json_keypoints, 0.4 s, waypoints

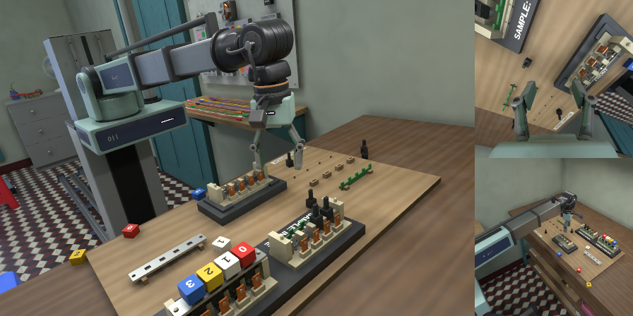R 783 69 96, -1 0 -100, -84 -54 1, 65. Base. Camera 1196 -319 352, -76 53 -38, 62 77 -15
{"arm": {"points": [783.9, 69.5, 215.9, 819.0, 92.0, 95.6, 747.4, 46.5, 96.1]}, "base": [0.0, 0.0, 0.000]}

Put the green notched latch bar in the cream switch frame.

{"arm": {"points": [828.5, 173.6, 205.9, 843.4, 213.6, 86.0, 813.8, 134.1, 85.8]}, "base": [-0.4, 0.0, 0.000]}
